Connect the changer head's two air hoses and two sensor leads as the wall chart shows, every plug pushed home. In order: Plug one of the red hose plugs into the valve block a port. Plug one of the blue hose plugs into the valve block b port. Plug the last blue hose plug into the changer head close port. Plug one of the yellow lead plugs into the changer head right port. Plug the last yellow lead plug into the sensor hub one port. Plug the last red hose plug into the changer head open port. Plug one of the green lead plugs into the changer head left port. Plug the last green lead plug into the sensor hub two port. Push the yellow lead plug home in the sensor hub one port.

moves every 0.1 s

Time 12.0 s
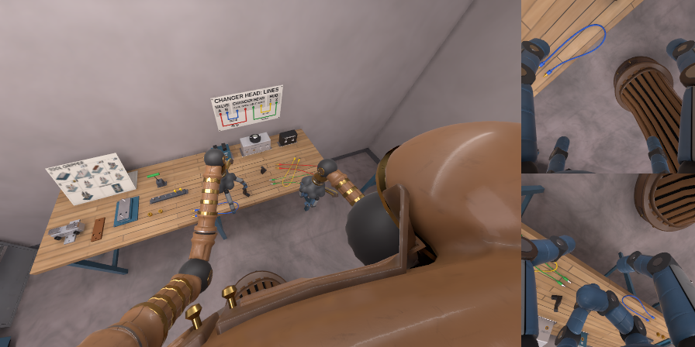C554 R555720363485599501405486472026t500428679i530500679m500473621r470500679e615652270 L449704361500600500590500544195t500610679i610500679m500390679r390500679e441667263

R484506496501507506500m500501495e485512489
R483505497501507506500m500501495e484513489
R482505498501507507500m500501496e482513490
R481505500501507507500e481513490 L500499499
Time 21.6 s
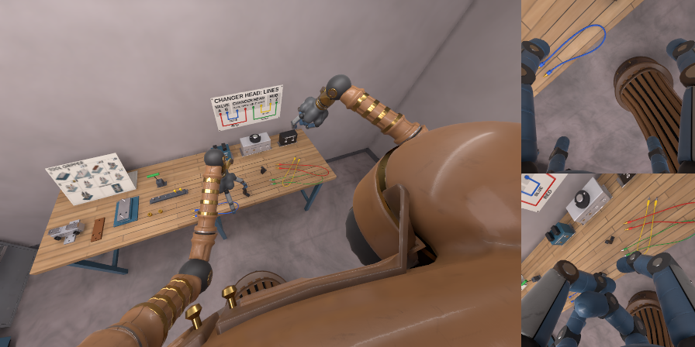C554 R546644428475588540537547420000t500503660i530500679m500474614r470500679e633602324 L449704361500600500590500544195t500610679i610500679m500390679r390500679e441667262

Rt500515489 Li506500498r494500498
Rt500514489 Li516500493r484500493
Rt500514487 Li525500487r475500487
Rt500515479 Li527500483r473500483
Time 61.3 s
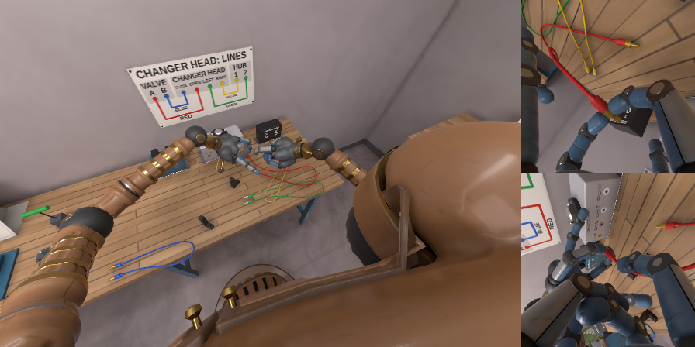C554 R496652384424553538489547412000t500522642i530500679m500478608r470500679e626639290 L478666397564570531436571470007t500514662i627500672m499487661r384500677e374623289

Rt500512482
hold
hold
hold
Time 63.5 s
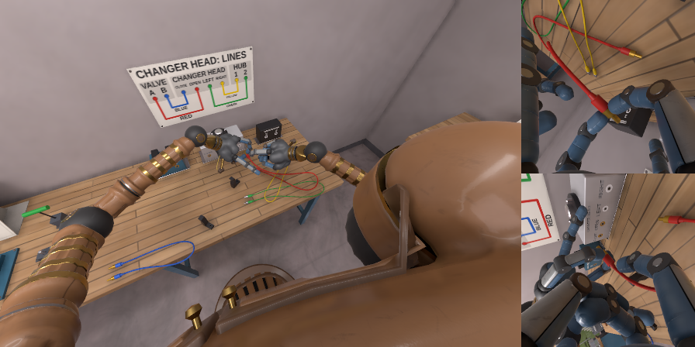C554 R490658387421549538491552415000t500522642i530500679m500478607r470500679e628634298 L478666397564571531436571470007t500514662i627500672m500487661r384500677e374623289

R480516507503499502500e495495524
R482512506502499501500e489505516
R485508505m500498503 Lm500523481
R491504503
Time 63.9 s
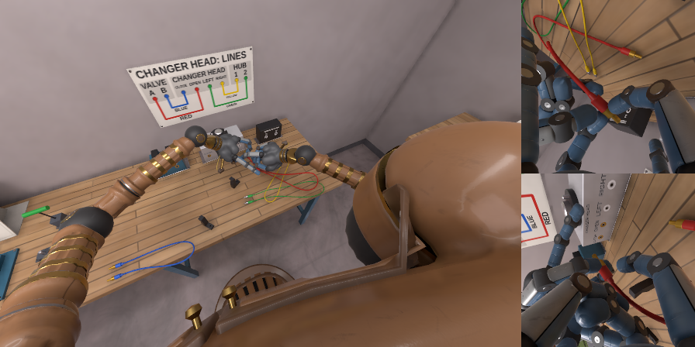C554 R482665390420547537492554416000t500522641i530500679m500478607r470500679e625634305 L478666396564571531436571470007t500514662i627500672m500487661r384500677e374623289

R496501500
hold
hold
Rt500512481
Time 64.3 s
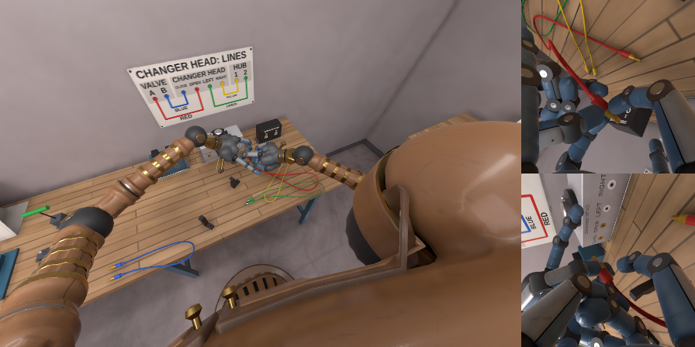C554 R481665391420547538492554416000t500522642i530500679m500478607r470500679e624635306 L478666396564571531436571470007t500514662i627500672m500487661r384500677e374623289

hold
Rt500512480
hold
Rm500498503
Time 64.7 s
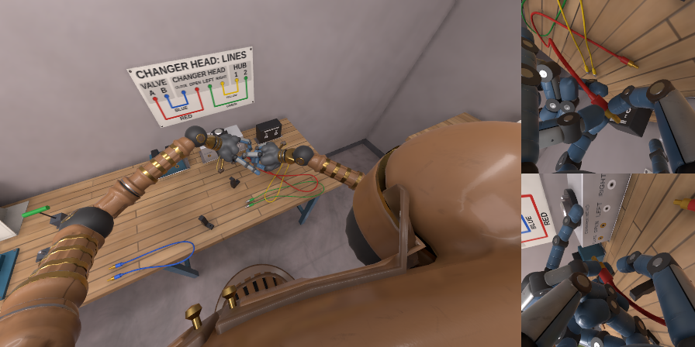C554 R481665391420547538492554416000t500522642i530500679m500478606r470500679e624635306 L479666396564570531436571470007t500514662i627500672m500487661r384500677e374623289

hold
hold
hold
Rt500512482
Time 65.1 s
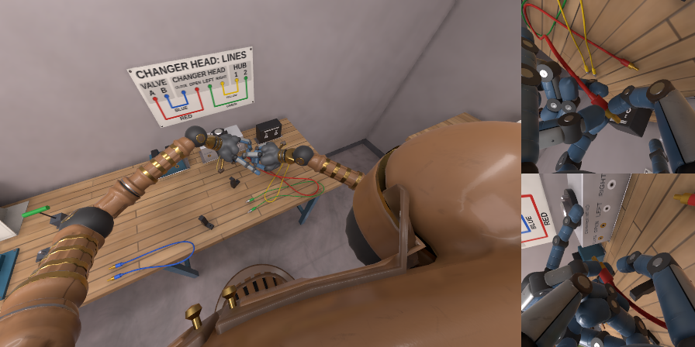C554 R481665391420547538492554416000t500522642i530500679m500478606r470500679e624635306 L479666396564570531436571470007t500514662i627500672m500487661r384500677e374623289

hold
Rt500512481
Rt500512480
Rt500512479
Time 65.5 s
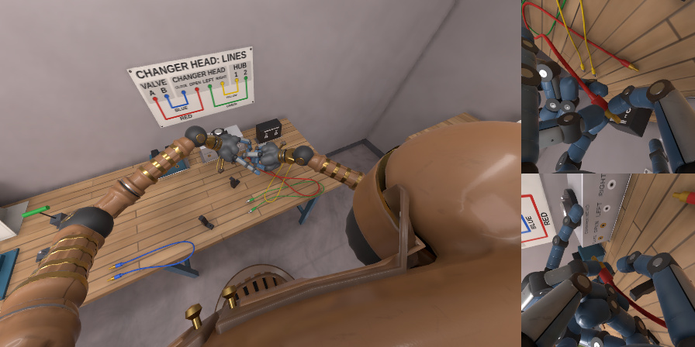C554 R481665391420547538492554416000t500522643i530500679m500478606r470500679e624635306 L478666396564570531436571470007t500514662i627500672m500487661r384500677e374623289

hold
hold
Rt500512482
Rt500512482
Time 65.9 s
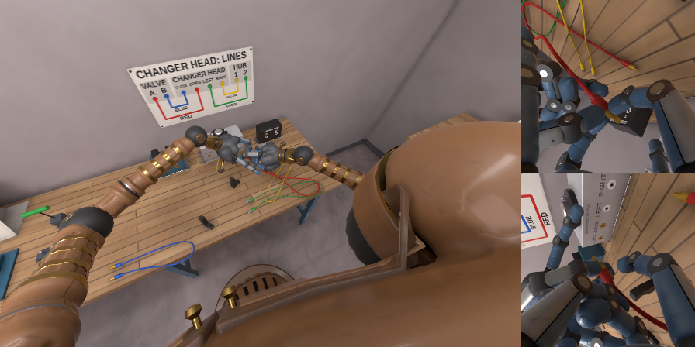C554 R481665391420547538492554416000t500522642i530500679m500478606r470500679e624635306 L479666396564570531436571470007t500514662i627500672m500487661r384500677e374623289

hold
hold
hold
Rt500512480
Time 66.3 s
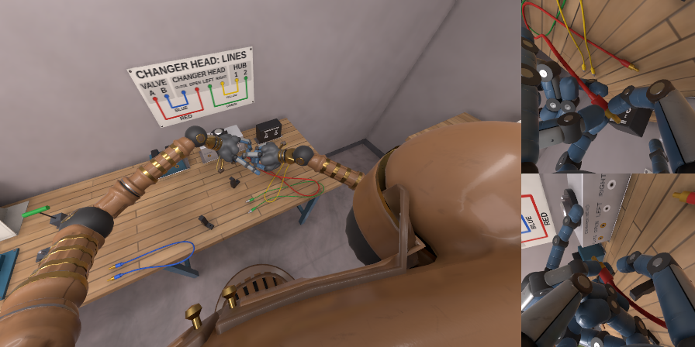C554 R481665391420547538492554416000t500522643i530500679m500478606r470500679e624635306 L478666396564570531436571470007t500514662i627500672m500487661r384500677e374623289

Rt500512479
Rm500498503
Rt500512479
Rt500512482 Lt500483486m499523481
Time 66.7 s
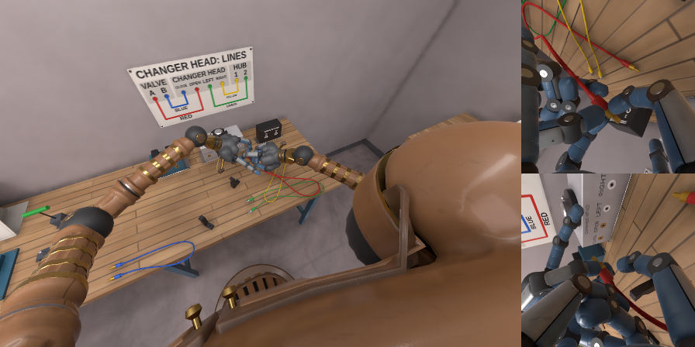C554 R481665391420547538492554416000t500522641i530500679m500478606r470500679e624635306 L479666396564570531436571470007t500514662i627500672m500487661r384500677e374623289

Rt500512482
hold
hold
hold
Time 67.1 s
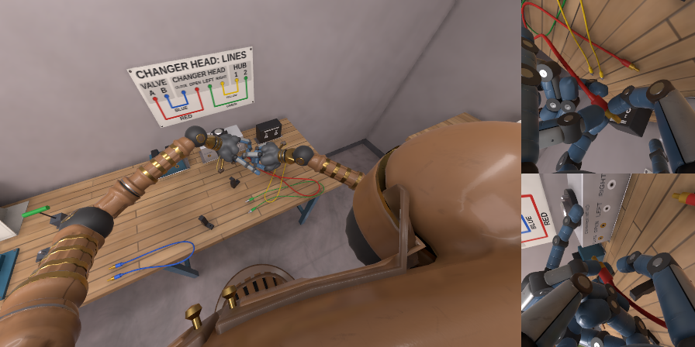C554 R481665391420547538492554416000t500523643i530500679m500478606r470500679e624635306 L478666396564570531436571470007t500514662i627500672m499487661r384500677e374623289

Rt500512480
Rt500512479
Ri492500500m500498503r508500500
Ri493500500r507500500
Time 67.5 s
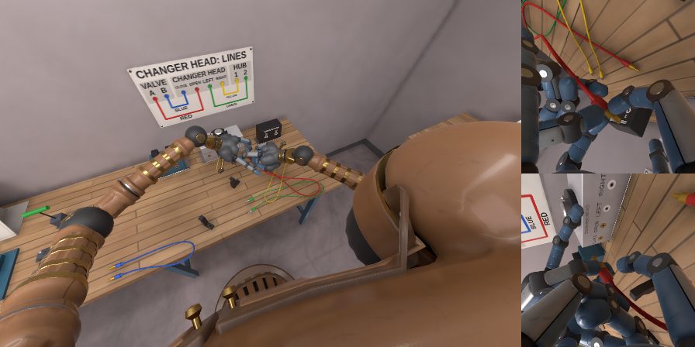C554 R481665391420547538492554416000t500523641i528500679m500478606r472500679e624635306 L479666396564571531436571470007t500514662i627500672m499487661r384500677e374623289

Rt500512482i493500500m500497502r507500500
Ri493500500r507500500
Ri493500500r507500500
Ri493500500r507500500
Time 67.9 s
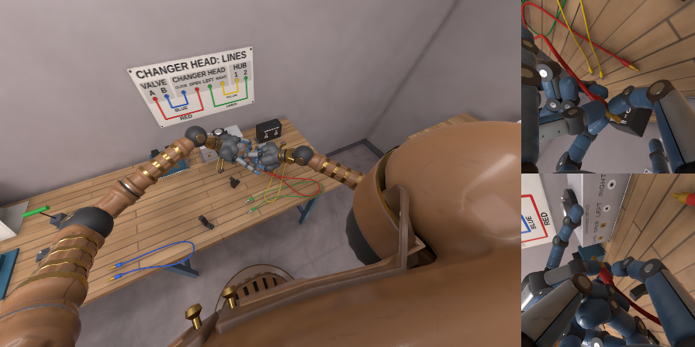C554 R481665391420547538492554416000t500523642i519500680m500478606r481500680e624635306 L479666396564570531436571470007t500514662i627500672m499487661r384500677e374623289

Ri492500499r508500499
Rt500512480i491500497r509500497
Rt500512479i489500496r511500496
Ri488500495r512500495
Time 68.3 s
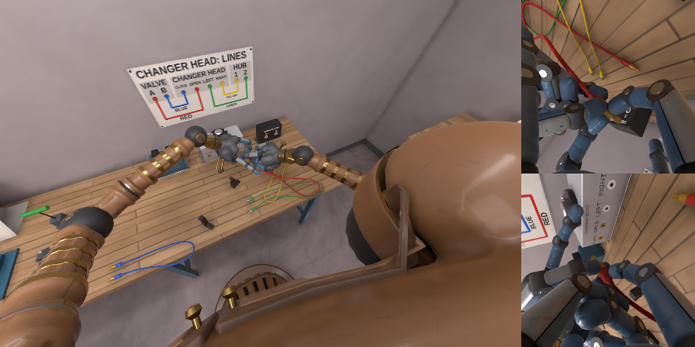C554 R481665391420547538492554416000t500522643i515500680m500478605r485500680e624635306 L478666396564571531436571470007t500514662i627500672m499487661r384500677e374623289

hold
Rt500511482r511500494
hold
hold
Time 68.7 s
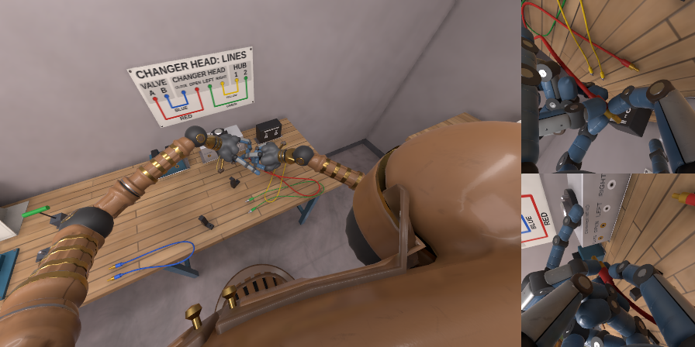C554 R481665391420547538492554416000t500523641i515500681m500478606r486500680e624635306 L478666396564571531436571470007t500514662i627500672m499487661r384500677e374623289

hold
hold
hold
hold
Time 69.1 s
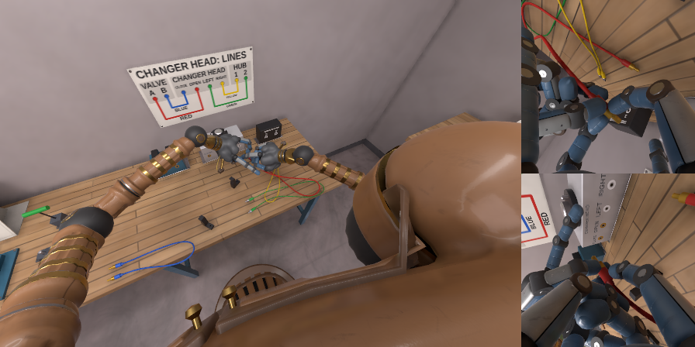C554 R481665391420547538492554416000t500522642i515500681m500478606r486500680e624635306 L478666396564571531436571470007t500514662i627500672m499487661r384500677e374623289

hold
hold
hold
hold
hold
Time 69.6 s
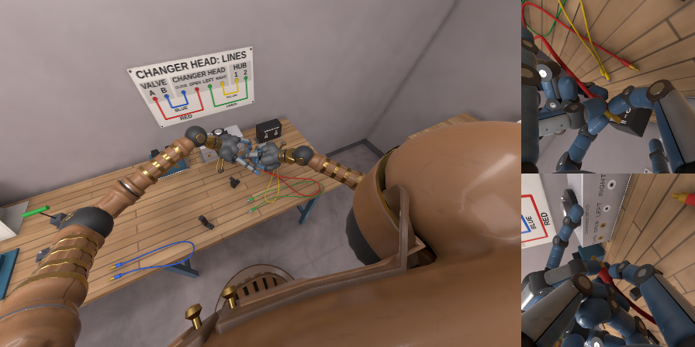C554 R481665391420547538492554416000t500523642i515500681m500478606r486500680e624635306 L478666396564571531436571470007t500514662i627500672m499487661r384500677e374623289

hold
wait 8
Lm501523480
hold
hold
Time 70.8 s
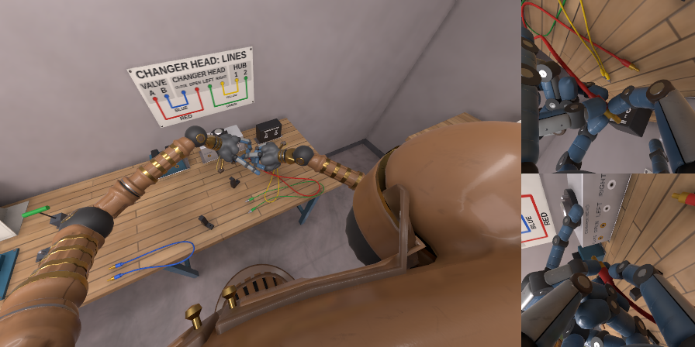C554 R481665391420547538492554416000t500522641i515500681m500478606r486500680e624635306 L478666396564571531436571470007t500514662i627500672m499487661r384500677e374623289

hold
hold
hold
hold
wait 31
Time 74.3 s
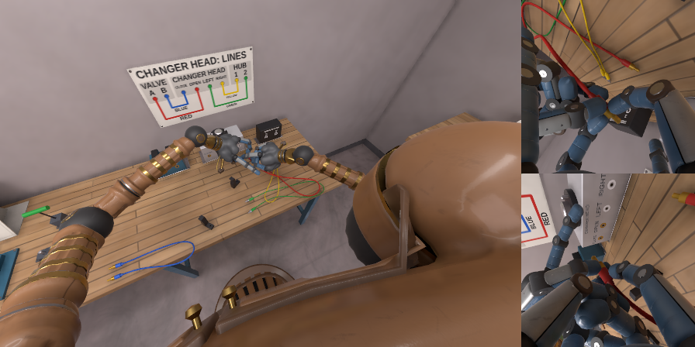C554 R481665391420547538492554416000t500523641i515500681m500478605r486500680e624635306 L478666396564571531436571470007t500514662i627500672m500487661r384500677e374623289

hold
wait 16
Lt500487489i502500499m501520484
Lt500495496i501500500m500508494
Lt500501500m500500501
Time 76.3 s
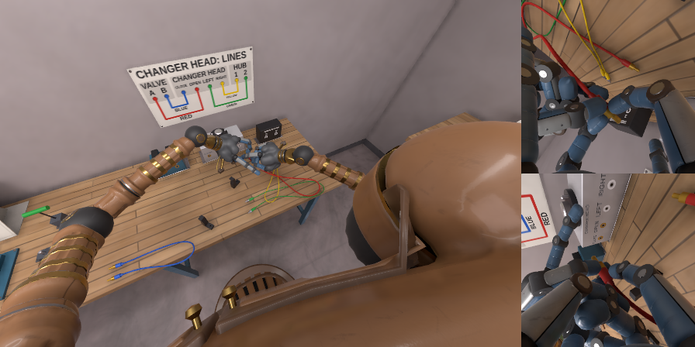C554 R481665391420547538492554416000t500523641i515500681m500478605r486500680e624635306 L478666396564571531436571470008t500514663i628500672m500487661r384500677e374623289

Li499500501m500499500
Lt500501499m500499499
Lt500502499m500498499
Lt500505499i503500498m500495499r496500498
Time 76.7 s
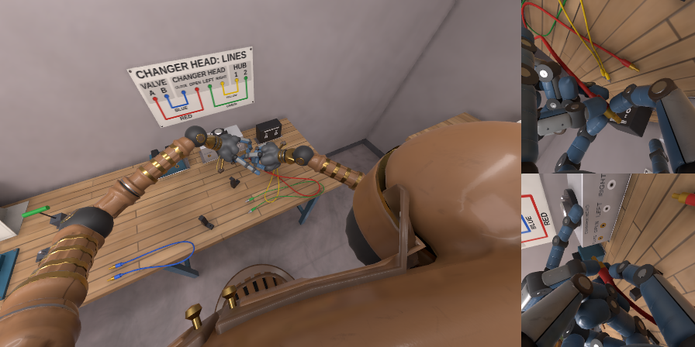C554 R481665391420547538492554416000t500523641i515500681m500478605r486500680e624635306 L478666396564571531436571470013t500517662i627500673m499485661r384500677e374623289

Lt500507500i511500492m501492501r483500491
Lt500505501i510500493m501494502r483500490
Lt500502501i510500493r484500490
Li509500493m500499501r486500490
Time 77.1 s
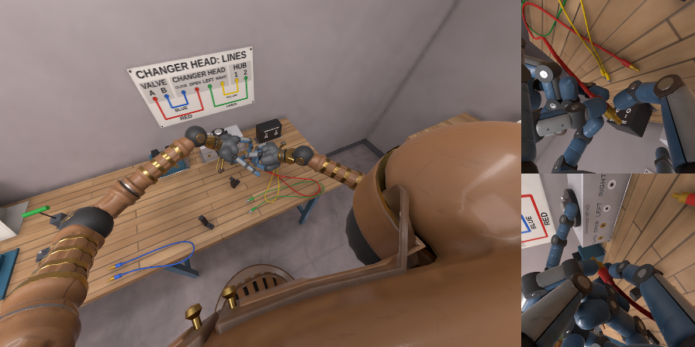C554 R481665391420547538492554416000t500523642i515500681m500477605r486500680e624635306 L479666396564570531436571470026t500523663i638500665m500478663r367500668e374623289

Lr488500491
L498498498r492500493
L492491495i505500496
L484483491i504500496
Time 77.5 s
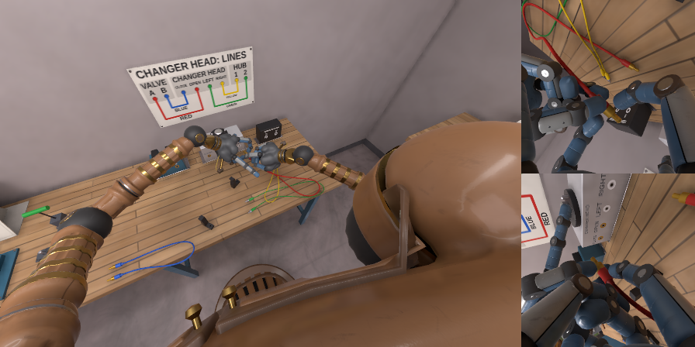C554 R481665391420547538492554416000t500523641i515500681m500478605r486501680e624635305 L477665396564570531436571470026t500523663i643500660m500478663r357500660e372623288

L472480485500499500500r496500496e479492487
L462482480499498500500e473494479
L456487477499498500500e473498473
R498499499 L454492476499497501500e474501470
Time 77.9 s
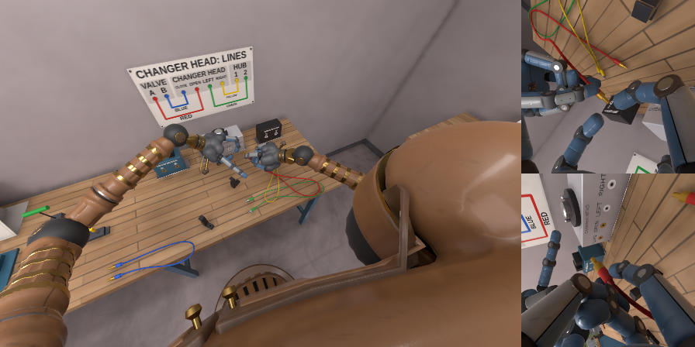C554 R481665391420547538492554416000t500523642i515500681m500478605r487501680e624635306 L462658388563571533437571468026t500523663i646500658m500478663r357500660e361621278

R490498505501501497500 L453495477499497501500e476501468
R480497512502501494500 L454498477499497501500e478501467
R469496519502502491500 L454498477499497501500e480501466
R462495523502503489500e447527535 L455498477499497501500e482501467
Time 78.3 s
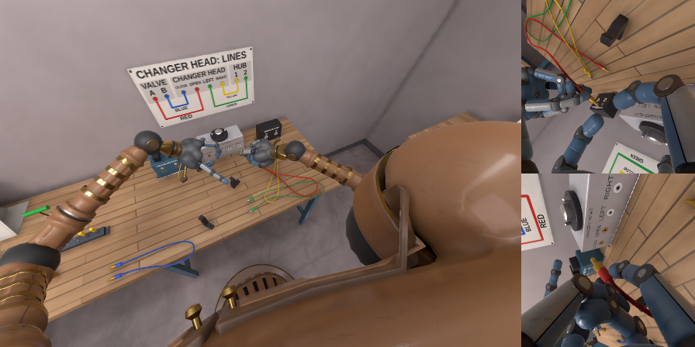C554 R473665396424552539496556417000t500523641i515500681m500478605r487501680e615639315 L441656379559572536438569464026t500523663i646500657m500478663r357500660e350622262

R459495518502503488500e439532529 L457499478499497501500e484500469
R460497512503503489500e443521529 L461499479498497501500e487499472
R459498506503503490500e447512529 L462497480499497501500e488499473
R457499499503503490500e449506530 L460497479499497501500e489498471
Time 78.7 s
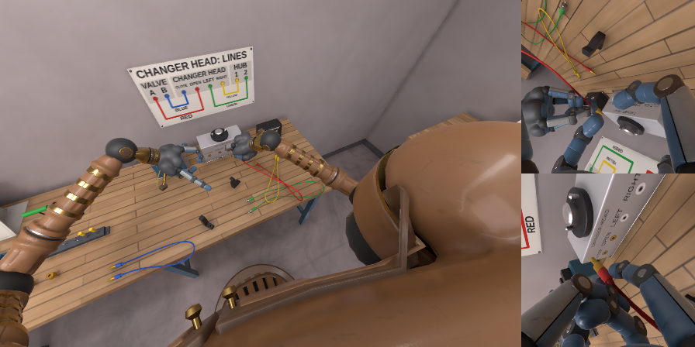C554 R456664403435563543503558419000t500523641i515499681m500478605r487501680e591648328 L423655370556573538439568460026t500523663i646500657m500478663r357500660e344622248

R454500491504503490500e451500531 L458498478499496501500e489498470
R453502485505502491500e452498528 L456498478499496501500e490497469
R452503480505501492500e451498524 L455497477499497501500e491497469
R452503477504500492500e450496522 L455497477499496501500e492496470
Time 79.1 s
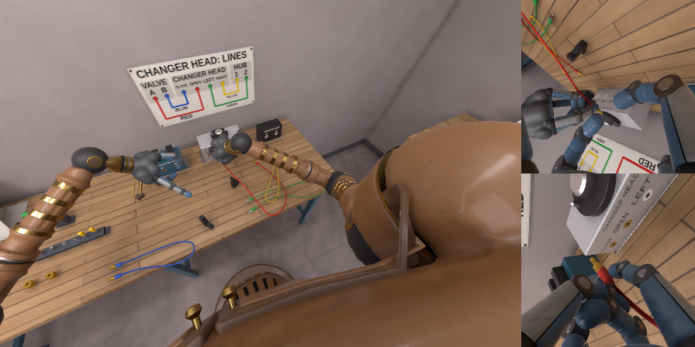C554 R435665398446569548510562422000t500523641i515499681m500478605r487501680e571647340 L403654360553574541441567455026t500523663i646500657m500478663r357500660e340621232

R453503477504500492500 L455497477498496501500e493495471
R454503477504501493500 L454497477499496501500e495495472
R455503477505501493500 L454497477499496501500e496495473
R455503477505500493500 L455497477499496501500e496494475
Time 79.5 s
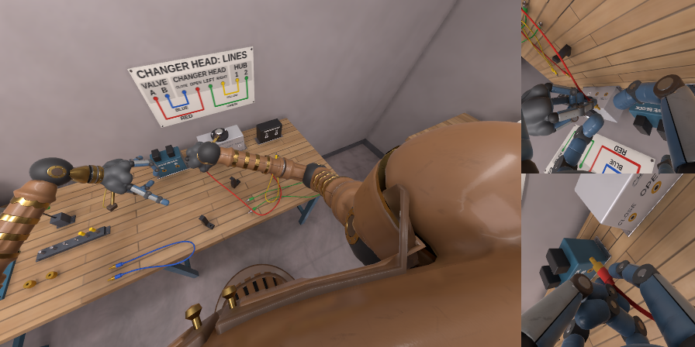C554 R415668388454572552517564425000t500523641i515499681m500478605r487501680e548644348 L382654350549575543443566451026t500523663i646500657m500478663r357500660e338619217

R454503477504500493500 L456497478499496501500e497494477
R455503477504500493500 L456498478498496501500e497494479
R455504478504500493500 L456497477498496501500e498494480
R455505478504500493500 L455497477499496501500e498493481
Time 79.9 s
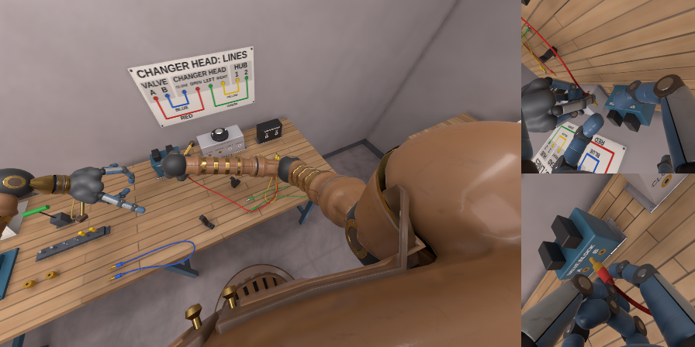C554 R394670379463574556525566429000t500523641i515499681m500478605r487501680e522637351 L362653340546577545446564446026t500523663i646500657m500478663r357500660e337617206

R456508479504500493500 L455496478499496501500e498492483
R460517482503499494500 L456497478499496502500e498492485
R467525488503499495500 L458497478499496502500e498492487
R480530496 L462497481499497501500e499494490
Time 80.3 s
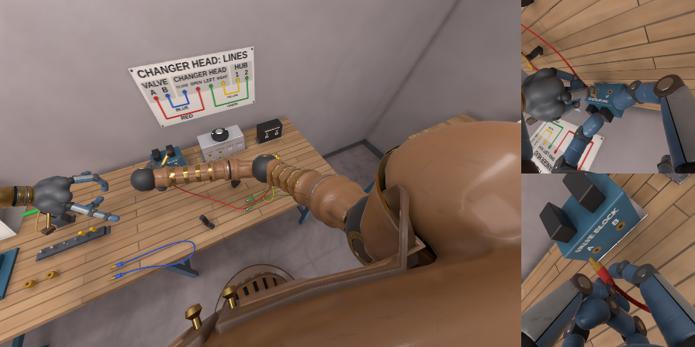C554 R376678371471574560532567433000t500523641i515499681m500478605r487501680e500631347 L341652331542578547448563442026t500523663i646500657m500478663r357500660e337614197

R492531502500500500500 L468497484499497501500e498493494
R500527505 L477497487
R502520504 L484498491499498501500
R502510502 L492499495
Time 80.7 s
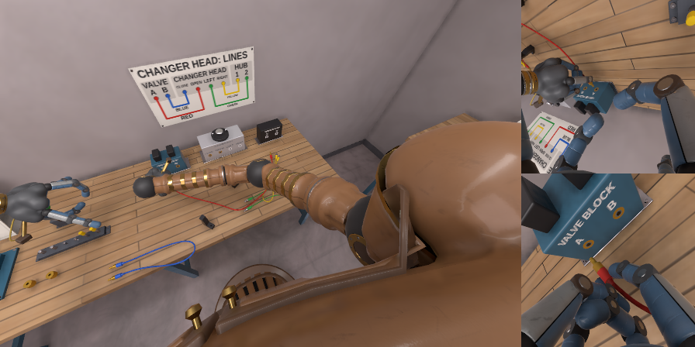C554 R373689373472575560532567433000t500523641i515499681m500478605r487501680e497633343 L329651325540578548450562440026t500523663i646500657m500478663r357500660e337612194

hold
hold
hold
hold
hold
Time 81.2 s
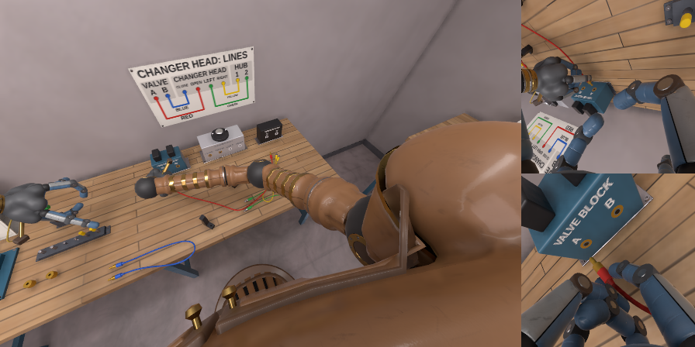C554 R373690373471575560532567433000t500523642i515499681m500477604r487501680e498634343 L329651325539579548450562439026t500523663i646500657m500478663r357500660e337612194

R502499500 L503499500
R503499501 L504498501
R503499501
hold
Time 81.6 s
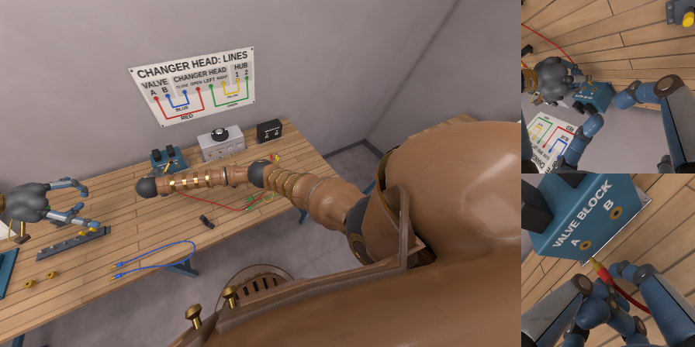C554 R374690373471575560532567433000t500523641i515499681m500478605r487501680e498634344 L329651325539579548450562439026t500523663i646500657m500478663r357500660e337612194

hold
R501499500
R498499503501504500500
R495499506501509500500
R494499507501510500500
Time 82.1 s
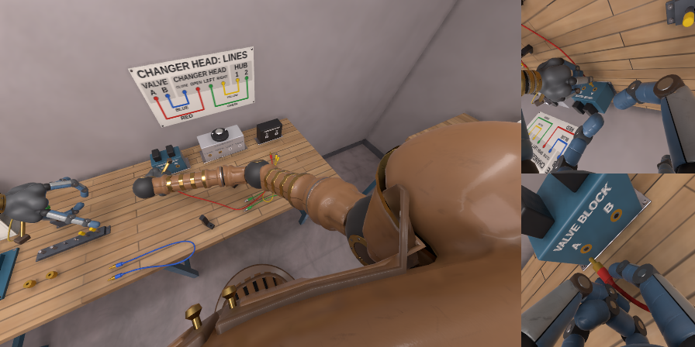C554 R373691375475574562528567431000t500523641i515499681m500477604r487501680e494633342 L329651325539579548450562439026t500523663i646500657m500478663r357500660e337612194

R495499507501509501500
R498499504501506501500 L502499500
hold
hold
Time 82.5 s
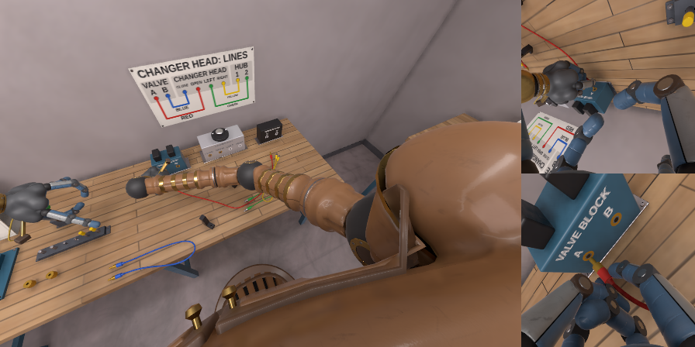C554 R371691377481573565521568430000t500523641i515499681m500478605r487501680e489631340 L329651325539579548450562439026t500523663i646500657m500478663r357500660e337612194

hold
hold
R500499501499499500500
R500498502
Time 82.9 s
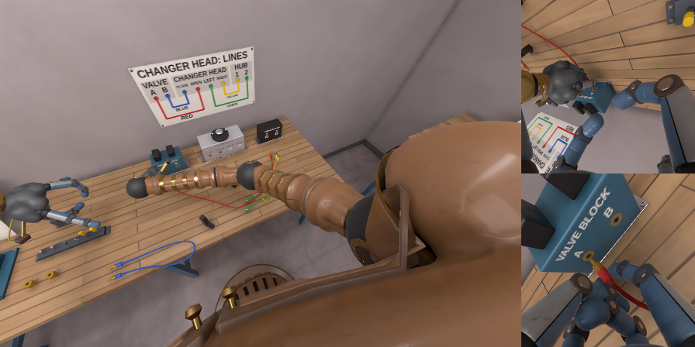C554 R371691377480574565521568430000t500523641i515499681m500477604r487501680e489631340 L329651325539579548450562439026t500523663i646500657m500478663r357500660e337612194

R501498503
R501499502
R500499502
R500499502
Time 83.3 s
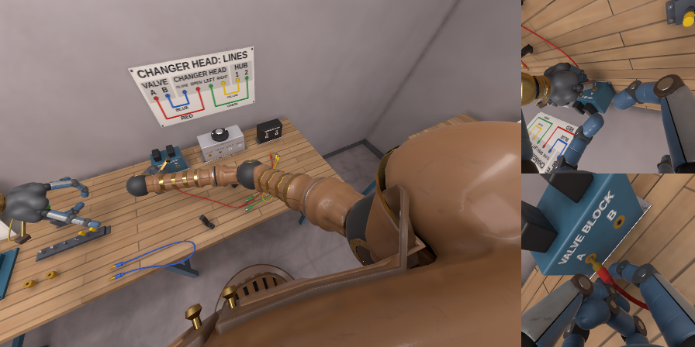C554 R371690379480574564522567429000t500523641i515499681m500478605r487501680e489630340 L329651325539579548450562439026t500523663i646500657m500478663r357500660e337612194

R500499503
R499499504
R499499504500500500500
R499498504
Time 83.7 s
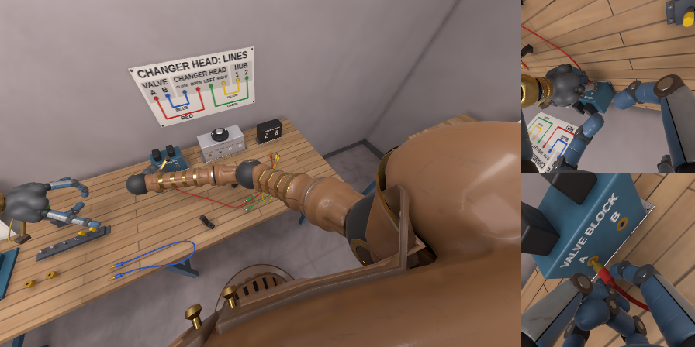C554 R370691380480574564522567429000t500523641i515501681m500477604r487502680e488630340 L329651325539579548450562439026t500523663i646500657m500478663r357500660e337612194

R499498504500500500500
R500499504
hold
hold
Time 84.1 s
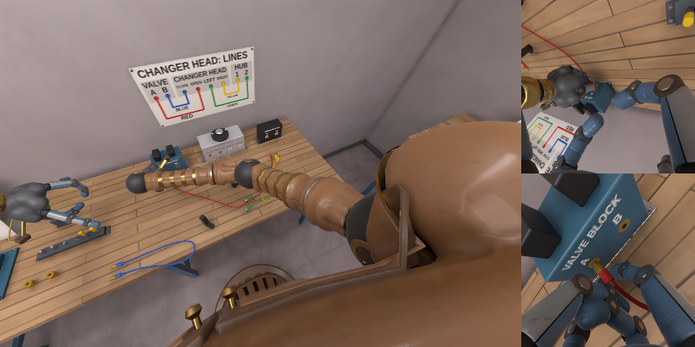C554 R369691381481574564522567429000t500523641i515502681m500478604r487503679e488629340 L329651325539579548450562439026t500523663i646500657m500478663r357500660e337612195

hold
R501498501
hold
hold
